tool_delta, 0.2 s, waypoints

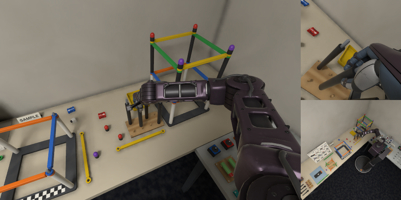R -52 520 434, 0 100 1, -42 -1 91, 13, tips 12 24 104, 20 50 105, 5 51 105, -9 33 51, -18 33 46. Base. Head -23 47. Camera 1479, 0 73 68, 100 0 0

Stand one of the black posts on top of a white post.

R580471440500500487487t502512497i499495498m500496498r500500498l500501497 B500500500 E500501
